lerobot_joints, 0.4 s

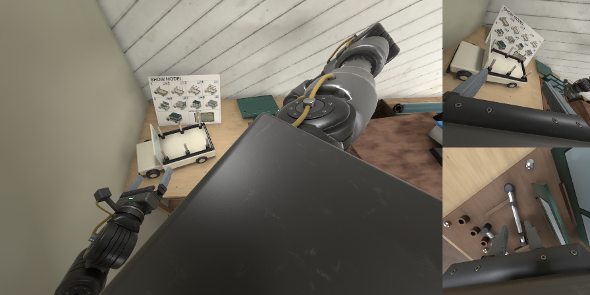R joints 62 95 -125 103 -28 -9 -112, 157 -622 85, -1 0 -100, 40 -92 0, 34. L joints 22 19 -58 134 -21 -58 -112, 385 -69 317, 52 -77 -38, -68 -64 36, 110. Torso joints 925. Base. Head -52 57. Camera 92 -56 787, 33 -42 -84, -79 -62 0
{"right_j1.pos": 62.1, "right_j2.pos": 95.2, "right_j3.pos": -125.3, "right_j4.pos": 103.1, "right_j5.pos": -27.8, "right_j6.pos": -9.2, "right_j7.pos": -112.1, "right_grip.pos": 31, "left_j1.pos": 21.7, "left_j2.pos": 19.2, "left_j3.pos": -57.7, "left_j4.pos": 134.2, "left_j5.pos": -21.3, "left_j6.pos": -57.6, "left_j7.pos": -112.5, "left_grip.pos": 100, "t1.pos": 925.3, "forward.pos": 0.0, "left.pos": 0.0, "turn_left.pos": 0.0, "pan.pos": -52.0, "tilt.pos": 57.4}

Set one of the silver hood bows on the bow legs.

{"right_j1.pos": 60.4, "right_j2.pos": 94.7, "right_j3.pos": -125.9, "right_j4.pos": 102.1, "right_j5.pos": -25.1, "right_j6.pos": -9.1, "right_j7.pos": -113.9, "right_grip.pos": 31, "left_j1.pos": 21.6, "left_j2.pos": 19.2, "left_j3.pos": -57.7, "left_j4.pos": 134.1, "left_j5.pos": -21.3, "left_j6.pos": -57.6, "left_j7.pos": -112.6, "left_grip.pos": 100, "t1.pos": 925.7, "forward.pos": 0.1, "left.pos": -0.1, "turn_left.pos": 0.0, "pan.pos": -51.9, "tilt.pos": 57.4}
